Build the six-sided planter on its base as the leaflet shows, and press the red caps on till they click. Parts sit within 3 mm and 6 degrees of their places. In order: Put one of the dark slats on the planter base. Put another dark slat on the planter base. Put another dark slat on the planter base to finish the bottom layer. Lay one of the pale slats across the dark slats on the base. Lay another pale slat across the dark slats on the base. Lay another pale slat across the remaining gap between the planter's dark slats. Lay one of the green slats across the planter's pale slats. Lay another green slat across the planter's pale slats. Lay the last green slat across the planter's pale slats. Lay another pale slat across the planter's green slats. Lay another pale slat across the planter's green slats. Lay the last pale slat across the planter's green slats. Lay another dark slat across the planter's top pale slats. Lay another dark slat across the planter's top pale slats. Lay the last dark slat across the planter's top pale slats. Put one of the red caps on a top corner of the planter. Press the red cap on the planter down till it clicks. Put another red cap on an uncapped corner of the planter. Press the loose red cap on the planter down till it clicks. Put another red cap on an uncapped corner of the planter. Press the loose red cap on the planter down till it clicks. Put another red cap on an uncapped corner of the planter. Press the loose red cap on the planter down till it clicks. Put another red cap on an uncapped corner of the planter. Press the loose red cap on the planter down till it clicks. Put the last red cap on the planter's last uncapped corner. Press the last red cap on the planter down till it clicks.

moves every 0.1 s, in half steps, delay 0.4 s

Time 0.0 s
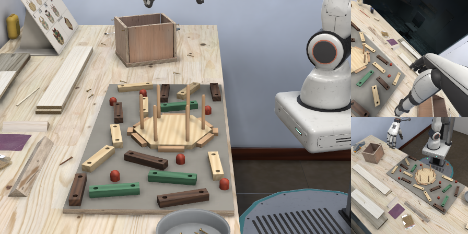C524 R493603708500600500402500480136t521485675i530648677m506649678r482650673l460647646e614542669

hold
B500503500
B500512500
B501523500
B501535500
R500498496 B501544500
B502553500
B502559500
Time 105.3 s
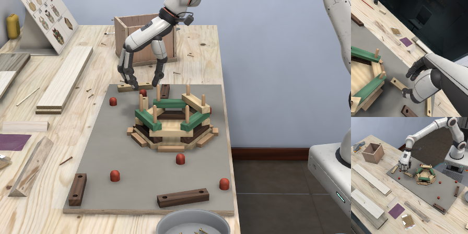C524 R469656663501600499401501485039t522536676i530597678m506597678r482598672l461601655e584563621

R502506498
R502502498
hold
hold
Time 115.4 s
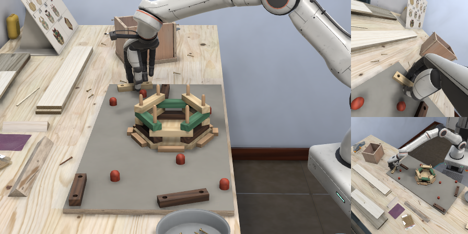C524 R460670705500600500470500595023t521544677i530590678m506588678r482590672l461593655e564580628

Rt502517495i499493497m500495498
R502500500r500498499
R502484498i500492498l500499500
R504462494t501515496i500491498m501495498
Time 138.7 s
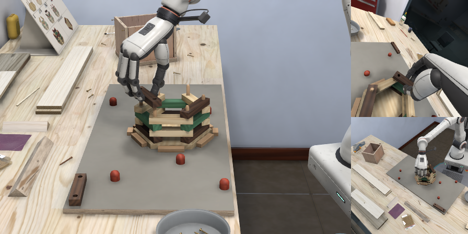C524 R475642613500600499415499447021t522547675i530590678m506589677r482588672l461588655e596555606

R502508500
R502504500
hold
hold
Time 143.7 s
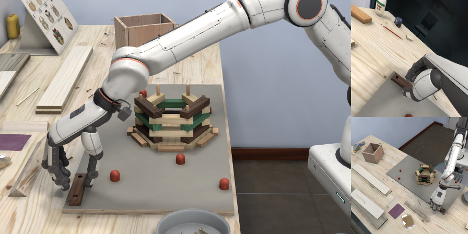C524 R436670546500600500400500491025t521541677i530588678m506588678r482589673l461592655e564574581

Rt501514496r500498499
Rt501515496i499490497m500497499r501497499l500499500
R500498502t501516496m500497499
R502482502
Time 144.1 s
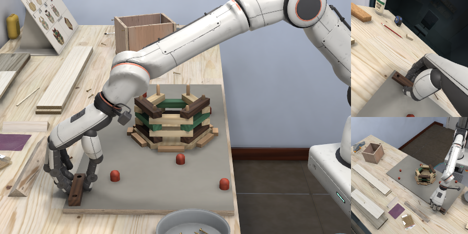C524 R436671546499600500400499492022t522544676i530588678m506588677r482585673l461587655e563575581

R506464506500504500500t501515496r500498499
R518452527500516502500
R531452550500528502500t501513496i500491497
R542454567500534500500t501512497i500491498
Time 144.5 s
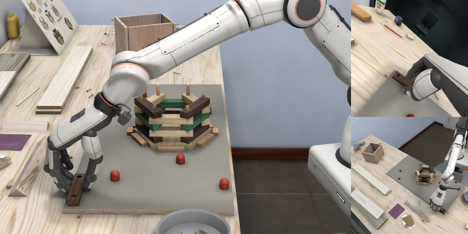C524 R436670546500600500400500492021t522545676i529588678m506587677r483585673l461586655e564574581

R545454573502536498500m500498499
R545456573502536498500t500512497i500492498
R546458571502534498500t500511497r500499500
R545460573502536498500t500510497m500499500
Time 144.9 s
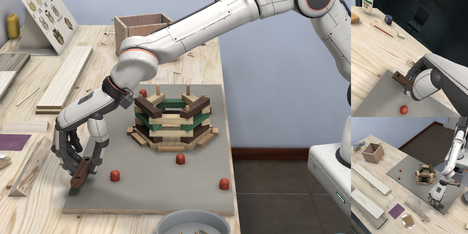C524 R441660555498600499401498510021t522545676i530588678m506587677r482585673l461586655e572567584

R544462571502536496500i499493498
R544466569502536496500r500498499
R546466571502536498500
R544466569502536498500i500493498
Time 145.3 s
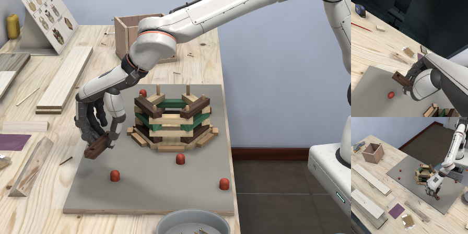C524 R451650571498600500407498537021t522544676i530587678m506587677r482585673l461586655e583560588

R544466569502536496500
R544470567502536496500
R546470569502536498500
R546470571502536498500
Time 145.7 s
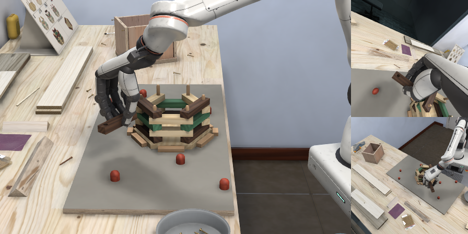C524 R460643586498600500421498561021t521544676i529587678m506587677r482585673l461586655e590557591

R546470571500536498500
R545474573500538496500
R547474575502538496500
R549478575502536498500
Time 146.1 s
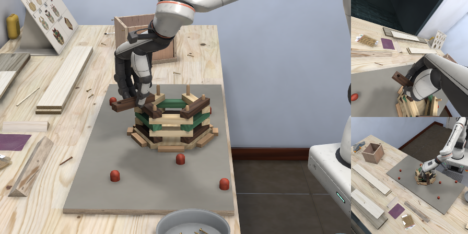C524 R470636601498600500440498580021t521544676i530587678m506587677r482585673l461586655e596555593

R551480577502536498500
R551488581500536498500
R551496581500534496500
R547512573502532496500
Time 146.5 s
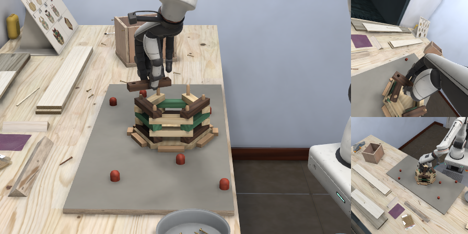C524 R480631618498600500465499594021t521544676i530587678m506587677r482585673l461586655e600554596

R536526558502526498500
R522534535502514498500
R513534517
R506524504
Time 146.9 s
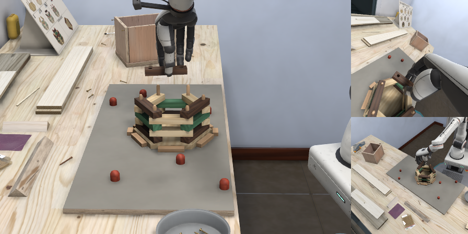C524 R490631635498600500490500600021t521544676i530587678m506587677r482585673l461586655e602553598

R502514502
R500508500m500498499
R502504500
R502502500
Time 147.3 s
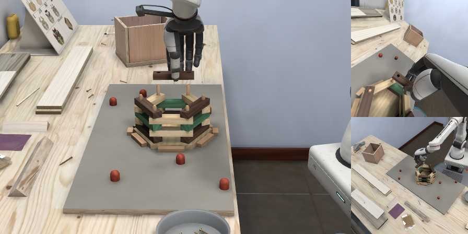C524 R493637640499600501497499600021t521544676i530587678m506587677r482585673l461586655e601553599

hold
hold
hold
hold
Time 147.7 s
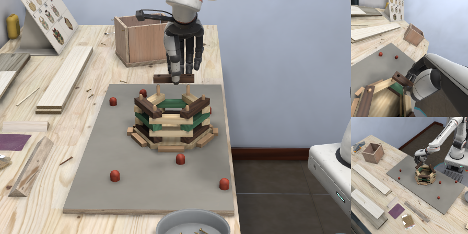C524 R493639640499600501497499600021t521544676i530587678m505587677r482585672l461586655e601553599

hold
hold
R502500498
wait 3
R500500500
R498504500498500502500
R498508500
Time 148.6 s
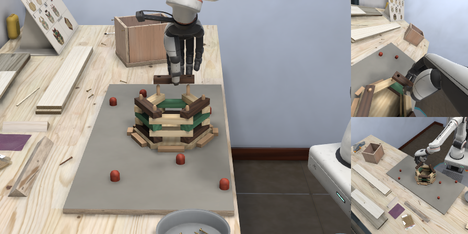C524 R493639640499600501497499600021t521544676i530587678m505587677r482585672l461586655e601553599

R500510500
R502512500
R502514500
R502522500
R502530498
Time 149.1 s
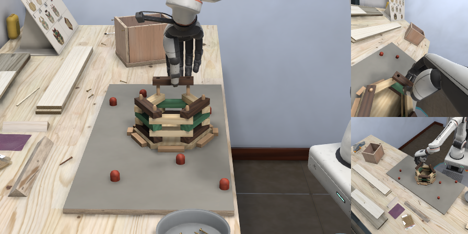C524 R493641640499600500497500600021t521544676i530587678m505587677r482585672l461586655e600554599

R500528500
R500518500t500510498i500492498m501498499r500499500
R502508500
R502502500
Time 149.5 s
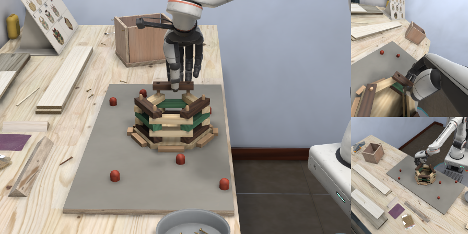C524 R493646640499600500496500600021t521544676i530587678m505587677r482585672l461586655e599554599

Rm500498499
hold
Rt499509498i499493498
hold
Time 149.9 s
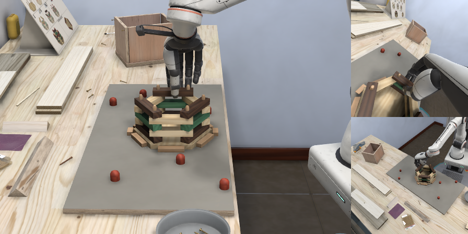C524 R492649640499600500497500600023t521543677i530588679m506587677r482585673l461586655e598554599

Rt500506499i500495499m500499500
Rt500502500i500498500
Rt500499500i500501500m500501500r500501500l500501500
R502500498i500501500r500502500l500502500
Rt500499500i500502500m500502500r500503500l500503500
R502494500t500498500i500502500m500503500r500503500l500503500
R502486500t500495499i500507499m500506500r500507500l500507500
R500470500t500494499i500508499m500507500r500510500l501511500
R504456502t500495500i500506500m500506501l500510500
R527450516500502500500
R552456531500504500500t500499500
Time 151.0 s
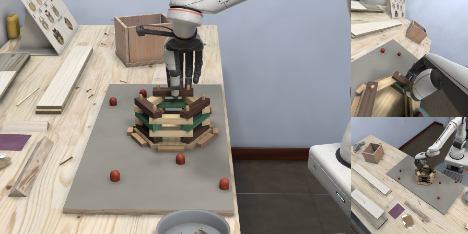C524 R493648639499600500496500600027t521541677i530590679m506590677r482588673l461589655e599554599

R571486543500506500500
R581522547500506498500
R575552545500506498500
R562570538500506498500i500499500
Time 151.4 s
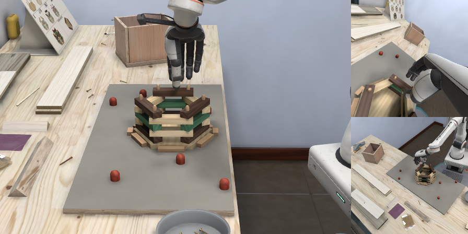C524 R496639642498600501498499600040t521535677i530598678m506597678r482597673l461600655e606552599

R542578525
R527576514502504498500
R514560507
R504542502
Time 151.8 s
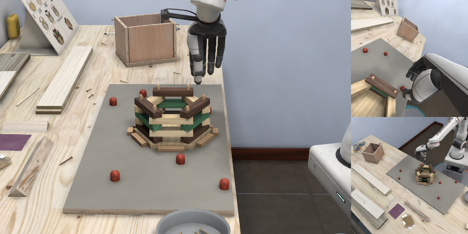C524 R512645652499600500502500600040t521535676i530598678m506597678r482598673l461601655e615551599

R502526500
R500514498
R500506500
R500504500
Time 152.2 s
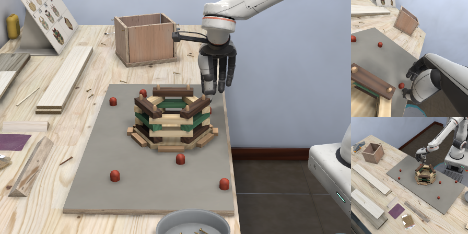C524 R517660655500600500504500600040t521535676i530597678m506597678r482598673l461601655e612551600

hold
hold
hold
R502518502t500505500i500494500m500494500r500494500l500494500
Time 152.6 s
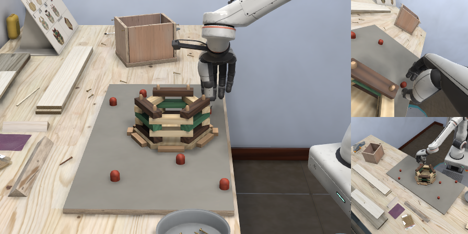C524 R517664655500600501504499600040t521535676i530597678m506597678r482598673l461601655e610552600

R502538502t500510500i500488500m500489500r500488500l500488500
R502538502t500511501i500488500m500488500r500488500l500488500
R500522500t500509501i500493500m500495500r500494500l501494499
R500510500t500503500m500497500r500498500l501498499
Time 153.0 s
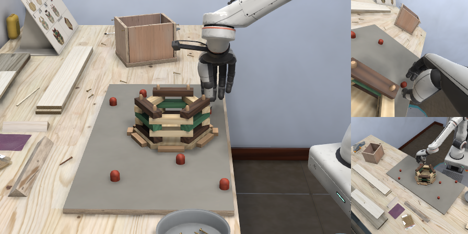C524 R517665655500600501504499600037t521536676i530595678m506595678r482596673l460599656e610552600

Rt501502498i500496498m500499499r500494500l500494500
R502508500m500500499
Rt502503499l500496500
Rt502508498i500496499m500499500
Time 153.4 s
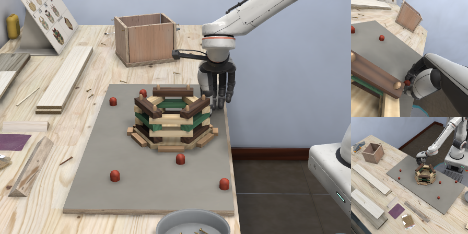C524 R517670655499600500504500600018t520546677i530586679m506585678r482585673l461588655e607552601

Rt503512497i499494498m500498499
Ri499493498
R502502500m500499500
R502486500
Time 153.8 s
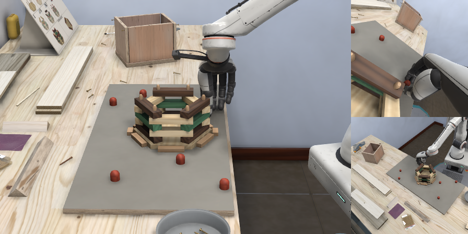C524 R517671655499600500504500600017t520546676i530584678m506584677r482579673l461582655e607552601

R502466498500498500500
R496436494t502508498
R491418489500498500500t502503499i500494498m500501500
R481410481t502502500i500495499
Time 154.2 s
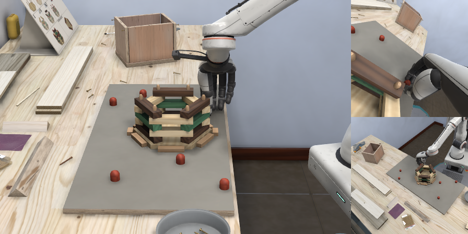C524 R517670655500600501504499600015t521547675i530585678m506583677r482579673l461582655e607552601

R472408470500496500500t502504499
R464416462500494498500t502507499i499494499
R459424455498494498500t502508498i499494498m500499500
R457442453498496500500t502509498i499493498
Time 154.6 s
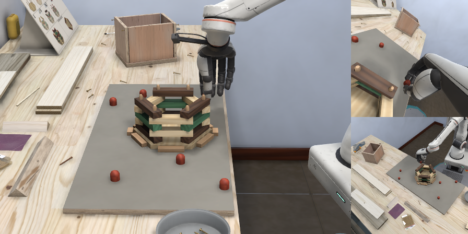C524 R515653653499600501502499600016t521546676i530585678m506583677r482579673l461582655e614551599

R461460455t502510497i500492497
R470490468498498500500m500499500
R483512483498498500500t502511497i500491497m500498499r500499500l500499500
R493520492t502510498m500498500
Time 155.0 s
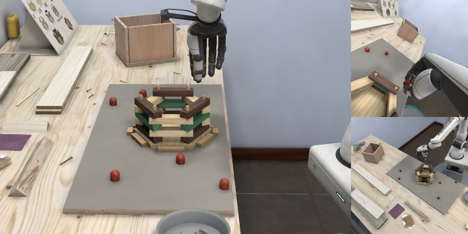C524 R507637644499600501499499600015t521547676i530585678m506583677r482579673l461582655e613551598

R498514498t502507499i499491498m500499500
R502506500t502504499i499493498m500501500
R502504500t502503499i499494498m500501500
R502502500t502502500i499495499m500502501
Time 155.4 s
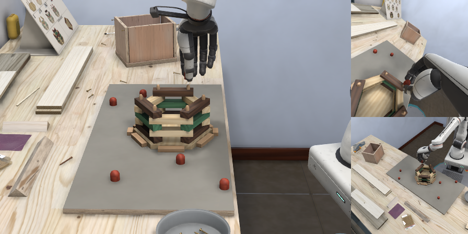C524 R502638639500600501498499600014t521548676i530585678m506581677r482578673l461581655e609552598

Rt502504499
hold
hold
hold
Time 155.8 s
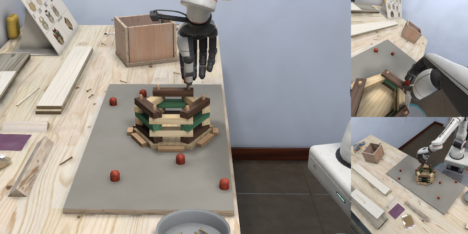C524 R502639638499600500498500600016t521545676i530584678m506582677r482578673l461581655e609552598

R502502502t501503500
R502504502500498500500
R502506500t501504499i500496499
R502506500
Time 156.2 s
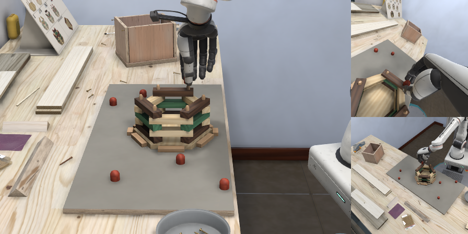C524 R502639639499600500498500600017t522545676i530584679m506583678r482578673l461581655e609552598

R500510500
R500514500
R502512500
R502508500
